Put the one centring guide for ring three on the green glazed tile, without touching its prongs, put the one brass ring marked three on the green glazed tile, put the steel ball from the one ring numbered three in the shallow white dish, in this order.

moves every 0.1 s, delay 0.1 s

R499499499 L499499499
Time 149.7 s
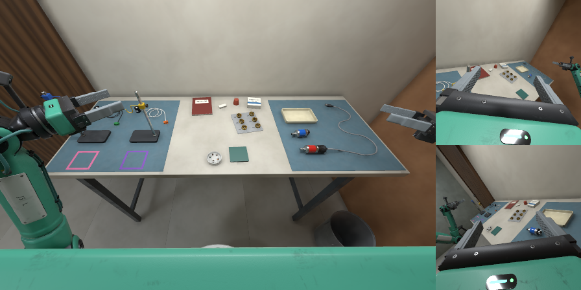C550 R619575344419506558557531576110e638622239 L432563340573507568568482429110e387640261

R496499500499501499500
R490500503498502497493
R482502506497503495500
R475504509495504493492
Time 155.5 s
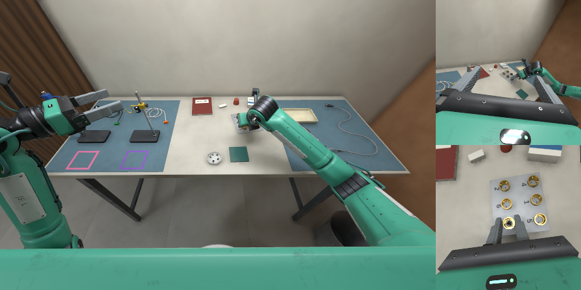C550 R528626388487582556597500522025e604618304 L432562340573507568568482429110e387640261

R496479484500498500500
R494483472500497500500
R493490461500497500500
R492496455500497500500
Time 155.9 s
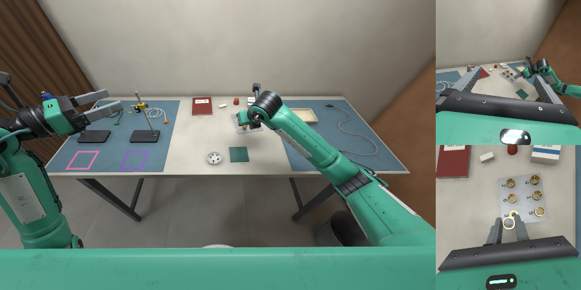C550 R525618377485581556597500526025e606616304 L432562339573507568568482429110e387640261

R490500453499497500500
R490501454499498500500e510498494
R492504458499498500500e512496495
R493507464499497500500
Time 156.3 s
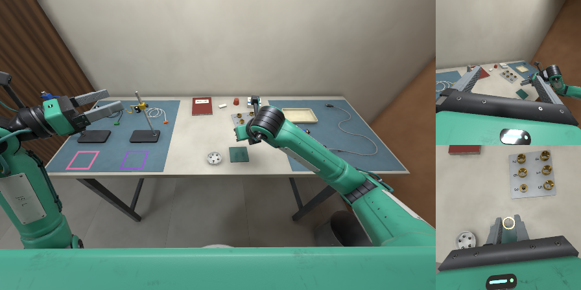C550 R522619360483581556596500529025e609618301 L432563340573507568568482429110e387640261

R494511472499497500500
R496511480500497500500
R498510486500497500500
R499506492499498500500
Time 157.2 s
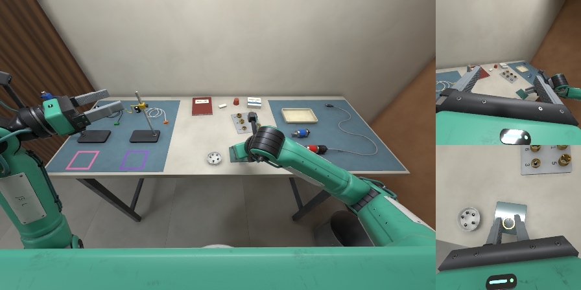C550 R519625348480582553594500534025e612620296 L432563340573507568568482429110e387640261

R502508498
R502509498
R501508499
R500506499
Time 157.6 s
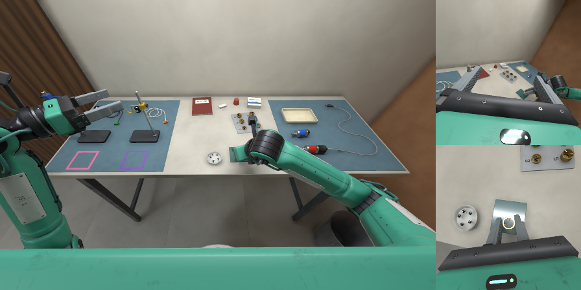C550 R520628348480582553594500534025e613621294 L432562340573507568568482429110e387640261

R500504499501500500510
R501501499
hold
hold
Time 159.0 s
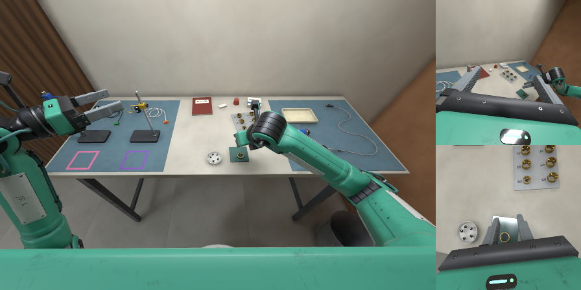C550 R523619362483582554595500531035e611615302 L433563340573507568568482429110e387640261

R511502544501503500500
R510506538501504500500
R508509529501504500500
R506511521501503501500
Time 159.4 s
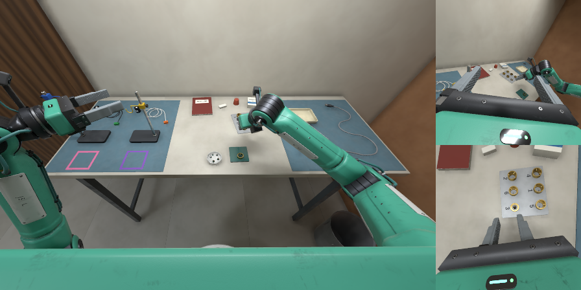C550 R526620379485582555596500526035e609613305 L432563340573507568568482429110e387640261

R504510513501502501500
R503507507501502500500
R501503503
hold
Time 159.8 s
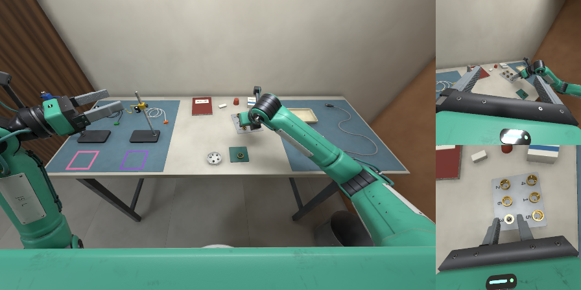C550 R528624386487582556597500523035e608614305 L432563340573507568568482429110e387640261

hold
hold
R500504502
R499508506
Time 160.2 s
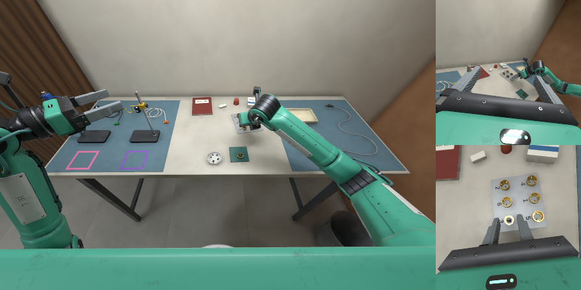C550 R528625386487581557597500523035e607614305 L432563340573507568568482429110e387640261

R499510506
R499509503
R500507500
R500504499
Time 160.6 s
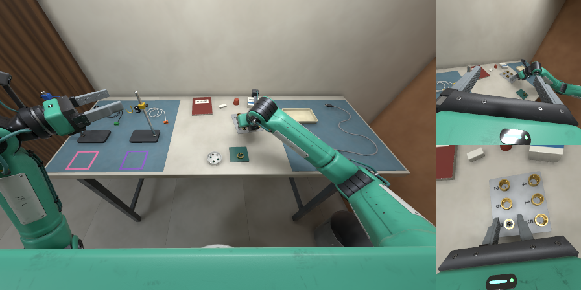C550 R527629389487582556597500523035e606615305 L432563340573507568568482429110e387640261

R500502499
hold
hold
R501499499500500500484
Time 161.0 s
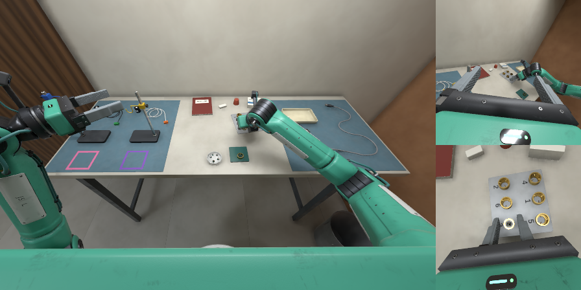C550 R527630389487581556597500523035e606615305 L432563340573507568568482429110e387640261

hold
hold
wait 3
R500494500
R500488499
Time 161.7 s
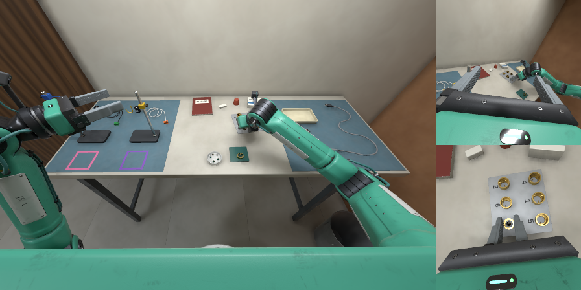C550 R527630389487582556597500523022e606615305 L432563340573507568568482429110e387640261

R499480498
R498476494500499500500
R494477482500497500500
R490482469500497500500
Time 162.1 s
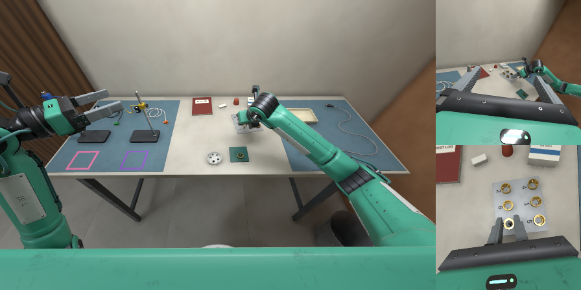C550 R527623388487582556597500523022e606613307 L432563340573507568568482429110e387640261

R487490459500497500500
R486497453499497500500
R487502455499497500500
R488507461499496500500
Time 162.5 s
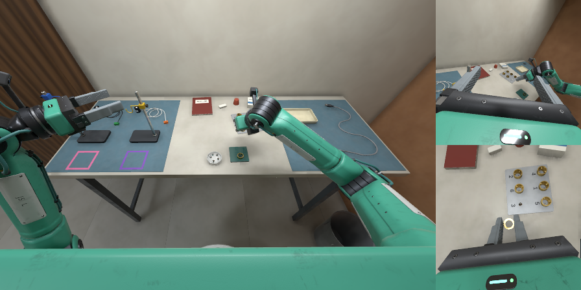C550 R522618371484581556596500528022e608614305 L432562340573507568568482429110e387640261

R490510470499496500500
R493512478499497500500
R496511485500497500500
R498508490500498500500
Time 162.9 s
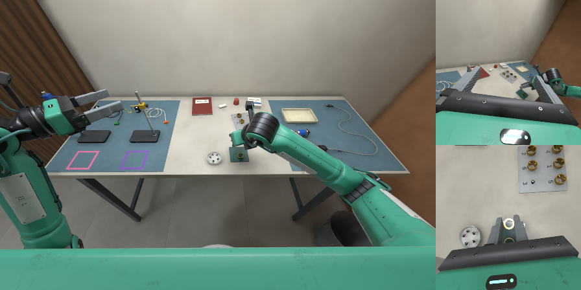C550 R518622358481582554595500533022e608618301 L432563340573507568568482429110e387640261

R499503495
hold
hold
R500504499
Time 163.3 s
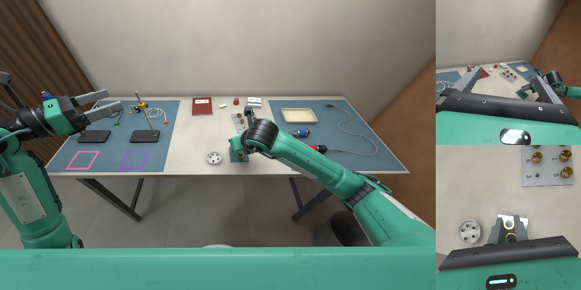C550 R517625356480582554594500534022e609619300 L432563340573507568568482429110e387640261

R500508499
R500509499
R501508499
R501506499
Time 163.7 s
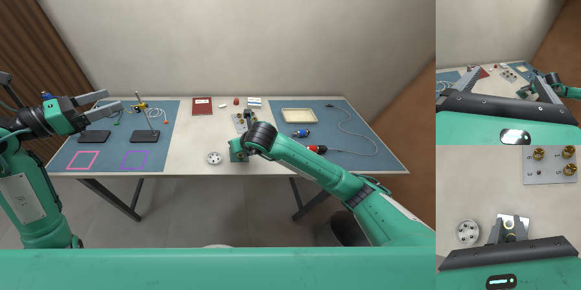C550 R517628356480582554594500534022e609620299 L432563340573507568568482429110e387640261

R501504499500500500510
R501501499500500500509
hold
R500499500
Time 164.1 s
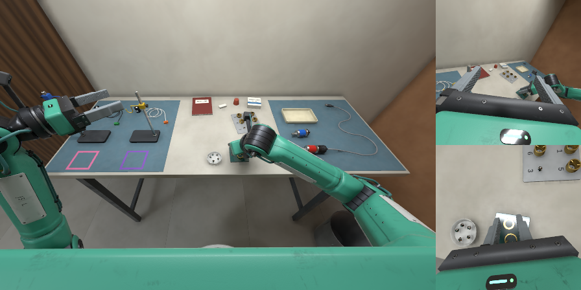C550 R517630356480582554594500534031e610621298 L432563340573507568568482429110e387640261

hold
hold
hold
R501493499
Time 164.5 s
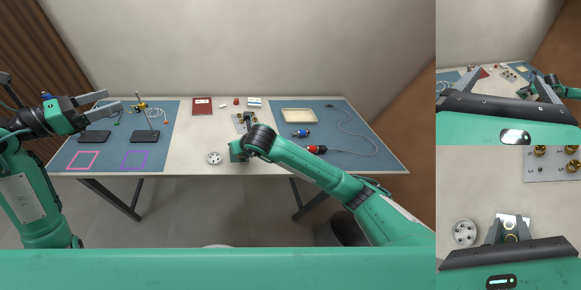C550 R517630356480582554594500534031e609621298 L432563340573507568568482429110e387640261

R501485500
R502476506500501500500
R506473515500502500500
R512480530501503500500
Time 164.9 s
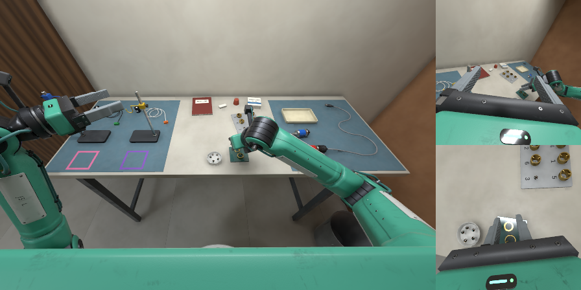C550 R518621359481582554594500533031e608617302 L432563340573507568568482429110e387640261

R517490543501504500500
R518498546500504500500
R517503542500504500491
R514509532501504500500
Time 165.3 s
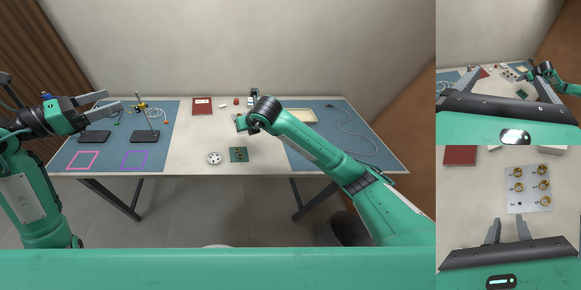C550 R525620378485582555596500527022e608613306 L432563340573507568568482429110e387640261

R510512523501504500500
R506511515501503500500
R504507509501503500500
R503503503
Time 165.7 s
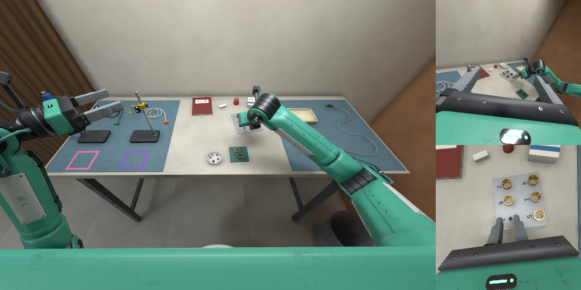C550 R528624386487582556597499523022e607613306 L432563340573507568568482429110e387640261

hold
hold
R500500499
hold
hold
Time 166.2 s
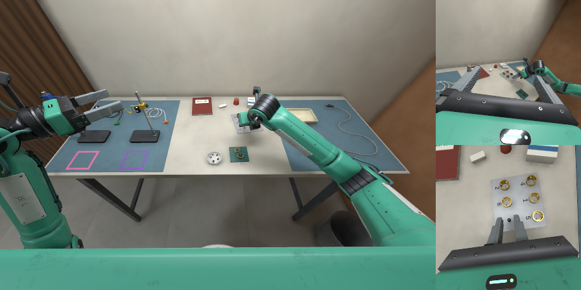C550 R528625386488582556598499522022e607613306 L432563340573507568568482429110e387640261

R500503503
R499508506
R499510505
R499510503
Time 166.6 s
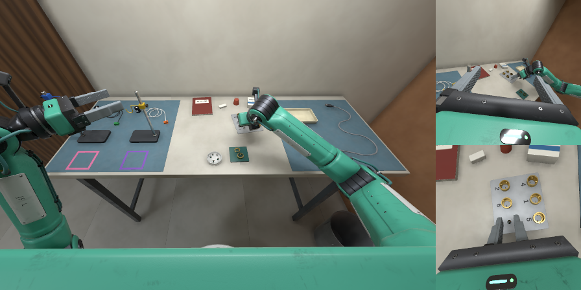C550 R527627388488582556598500522022e607614306 L432563340573507568568482429110e387640261

R500508501
R501505499
hold
R500499499
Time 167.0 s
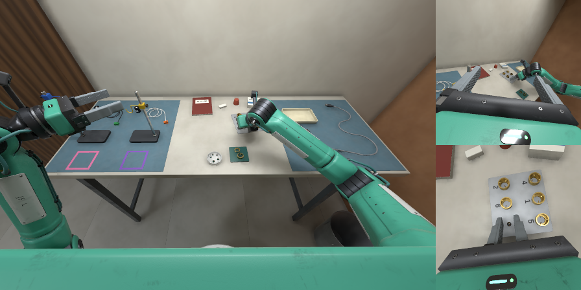C550 R527630389488582556598499522022e606615305 L432563340573507568568482429110e387640261

R500499500500500501486
hold
hold
hold
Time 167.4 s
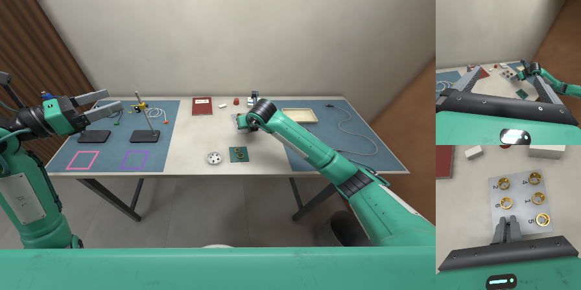C550 R527631389487582556598500522008e606615305 L432563340573507568568482429110e387640261

hold
R500499499501500500497
hold
hold
R501499499
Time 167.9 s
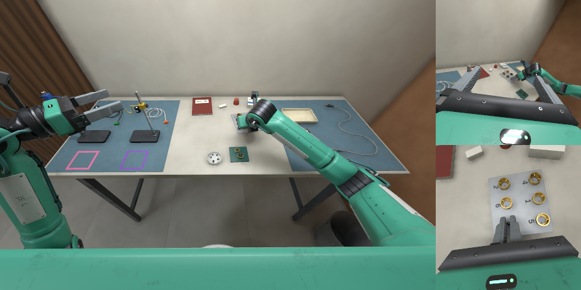C550 R527631389487581557598500522008e606615305 L432563340573507568568482429110e387640261

R501498499
R500494499
R500488499
R500481498500498500500
R498476496499496500500
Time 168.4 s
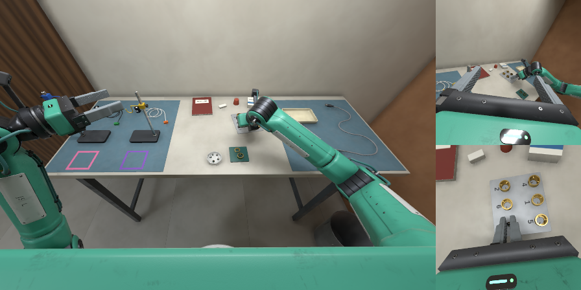C550 R527627389487581557597500522008e606614305 L432563340573507568568482429110e387640261

R491476487499494500500
R483478476500492500500
R476487466500490500500
R472495460500489500500
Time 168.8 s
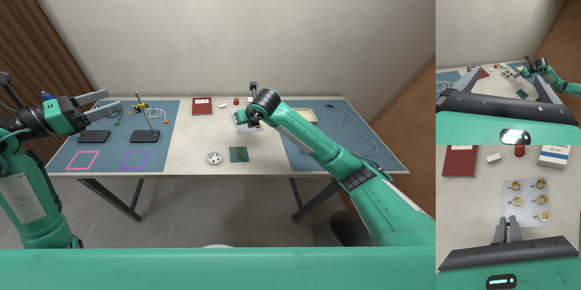C550 R522618381481581555595500532008e607611308 L432563340573507568568482429110e387640261

R470499456499489500500
R470500456499489500500
R470500457499489500500
R472500459499489500500
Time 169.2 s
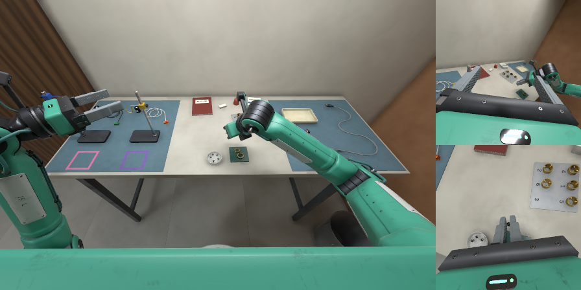C550 R509618363473582551588500548008e604614307 L432563340573507568568482429110e387640261

R474502462500489500500
R477505466500489500500
R483508473499489500500
R488510480499490500500
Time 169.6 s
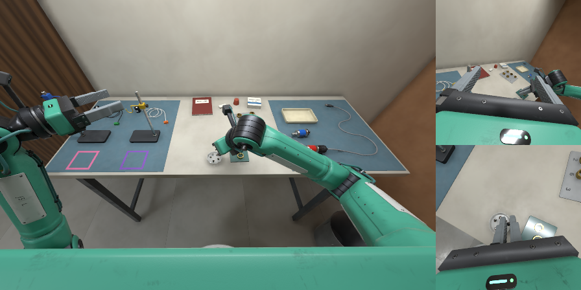C550 R499619347465582545579499561008e600617307 L432563340573507568568482429110e387640261

R492509487499491500500
R495506492500493500500
R498503495500496501500
hold
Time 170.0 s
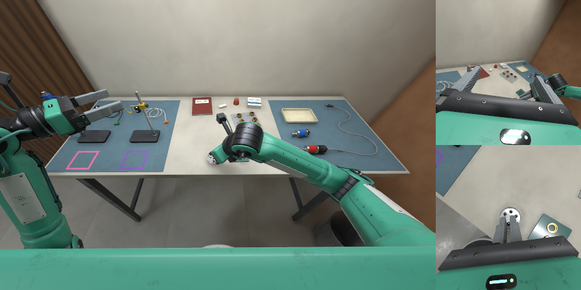C550 R495623342460582540571500571008e600619306 L432563340573507568568482429110e387640261

hold
hold
R496502503
R493506506
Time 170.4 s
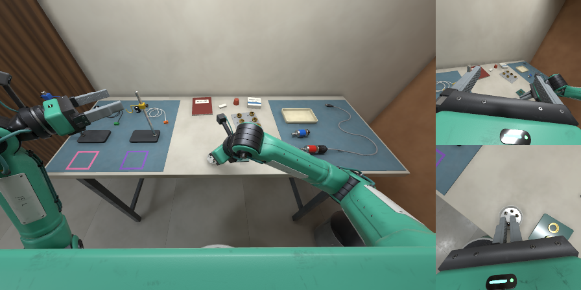C550 R495623342460582540571500571008e601619305 L432563340573507568568482429110e387640261

R493509506
R495510504
R497509502
R499508500
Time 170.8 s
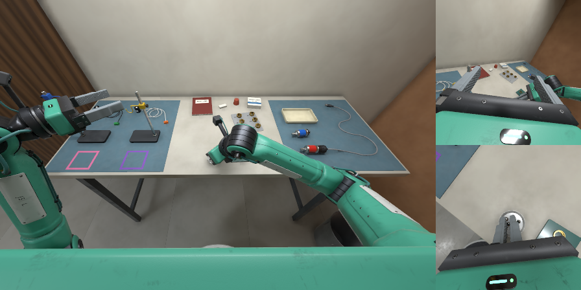C550 R492627345460582540571500571008e598620305 L432563340573507568568482429110e387640261

R501506499
R501505499
hold
hold
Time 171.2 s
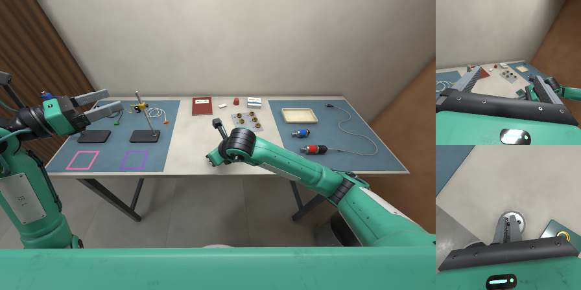C550 R492630345459582540571500571008e599621304 L432562340573507568568482429110e387640261

R501500499
hold
R501500499500500500505
hold
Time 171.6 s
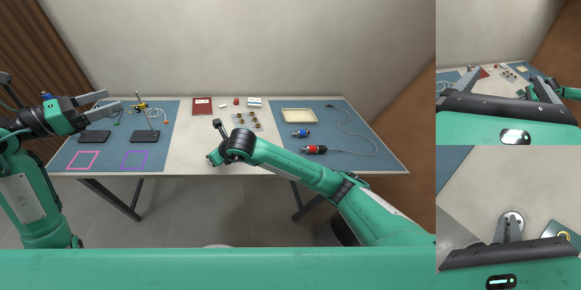C550 R492630345459582540571500571009e599621304 L432563340573507568568482429110e387640261

hold
hold
R500496499
R500491499
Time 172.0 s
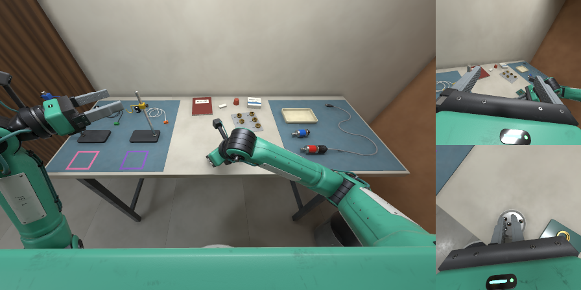C550 R492630345460582540571500571013e599621304 L432563340573507568568482429110e387640261

R500483500
R500474500
R500466500500500500513
R500460499e489486517
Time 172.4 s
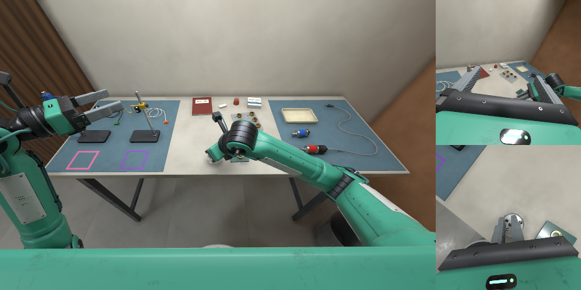C550 R492622345460582540571500571013e597619307 L432563340573507568568482429110e387640261

R500461500500500500526e488485517
R500466500e490485515
R500473499500500500518
R501482499
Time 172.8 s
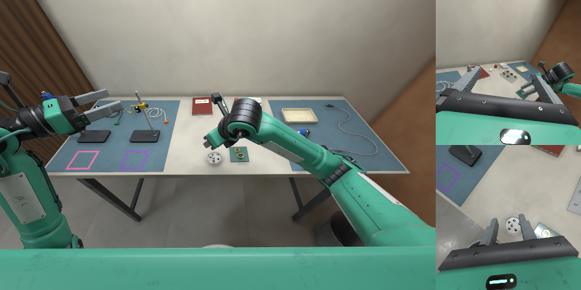C550 R492606345460582540571500571053e593612314 L432562340573507568568482429110e387640261

R501490500
hold
R501498499
hold
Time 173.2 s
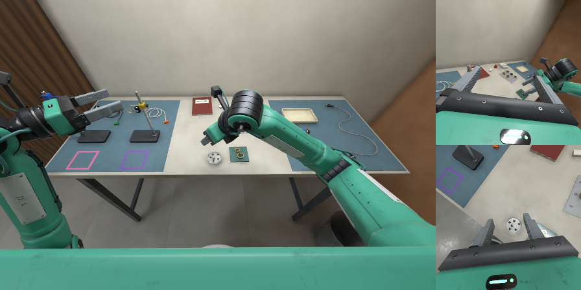C550 R492603345460582540571500571060e591610316 L432562340573507568568482429110e387640261

hold
hold
hold
hold
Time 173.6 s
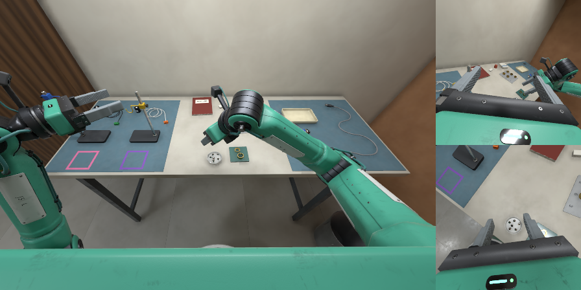C550 R492603345460582540571500571060e592610316 L432562340573507568568482429110e387640261

hold
hold
hold
hold
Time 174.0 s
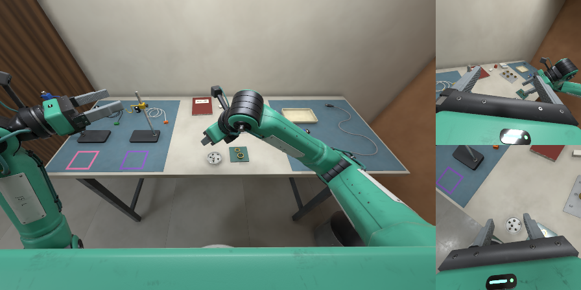C550 R492603345460582540571500571060e592610316 L432562340573507568568482429110e387640261

done
